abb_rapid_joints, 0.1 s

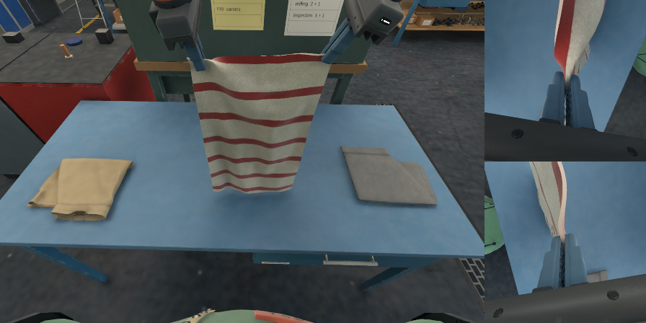R joints 128 60 -106 133 108 -67 -20, 573 -168 1318, 23 34 -91, 97 -1 24, 3. L joints 103 46 -79 131 96 -90 -4, 576 84 1302, 25 -14 -96, -97 0 -25, 4. Torso joints 766. Base. Head 0 50. Camera 139 -1 1520, 64 0 -77, 0 -100 0
T_ROB_R: MoveAbsJ [127.8,60.3,-105.8,132.9,108.4,-67.1,-20.3], vmax, fine, tool0;
T_ROB_R: g_MoveTo 2.6;
T_ROB_L: MoveAbsJ [103.0,45.7,-78.7,131.3,96.1,-90.1,-4.3], vmax, fine, tool0;
T_ROB_L: g_MoveTo 4.3;
Set_torso [766.1];
Set_base [0.0,0.0,0.0];
Set_head [0.1,50.0];

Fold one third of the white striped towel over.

T_ROB_R: MoveAbsJ [127.5,61.1,-104.8,133.6,113.1,-69.3,-20.6], vmax, fine, tool0;
T_ROB_R: g_MoveTo 0.0;
T_ROB_L: MoveAbsJ [102.7,45.9,-77.9,131.8,101.3,-91.0,-3.2], vmax, fine, tool0;
T_ROB_L: g_MoveTo 0.0;
